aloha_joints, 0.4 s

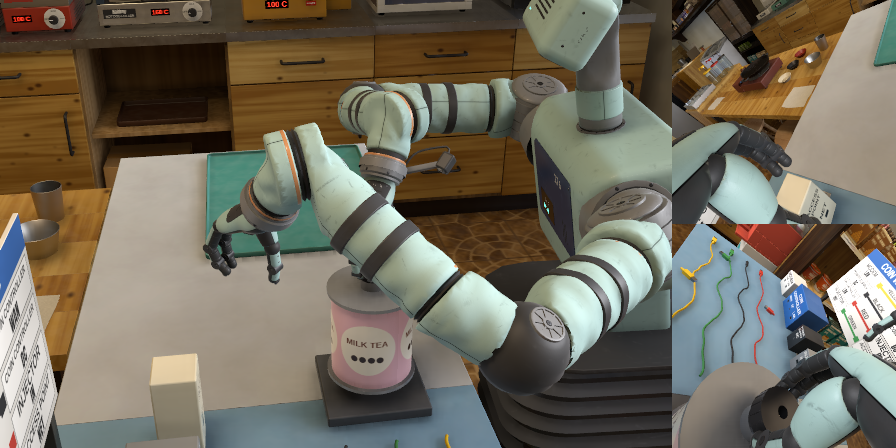R joints 101 23 -57 102 99 -92 66, 409 148 220, 0 0 -100, 48 88 0, 37, tips 13 15 105, 18 65 106, 4 66 105. L joints 78 69 -30 90 124 -100 42, 570 254 281, -8 -15 -99, -87 50 0, 50, tips 13 -8 105, 18 -71 106, 4 -70 106. Torso joints 193. Base. Camera 501 1094 776, -4 -89 -46, -100 5 -1
[1.353, 1.213, -0.518, 1.567, 2.162, -1.751, 0.731, 0.62, 0.013, -0.008, 0.105, 0.018, -0.071, 0.106, 0.004, -0.070, 0.106, 1.763, 0.408, -0.987, 1.785, 1.732, -1.600, 1.150, 0.46, 0.013, 0.015, 0.105, 0.018, 0.065, 0.106, 0.004, 0.066, 0.105, 0.193, 0.000, 0.000, 0.000]

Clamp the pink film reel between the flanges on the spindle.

[1.354, 1.212, -0.519, 1.568, 2.160, -1.751, 0.734, 0.63, 0.013, -0.008, 0.105, 0.018, -0.071, 0.106, 0.004, -0.070, 0.106, 2.118, 0.354, -1.297, 1.751, 1.851, -1.855, 2.237, 0.27, 0.013, 0.021, 0.104, 0.017, 0.059, 0.105, 0.004, 0.061, 0.104, 0.193, 0.000, 0.000, 0.000]
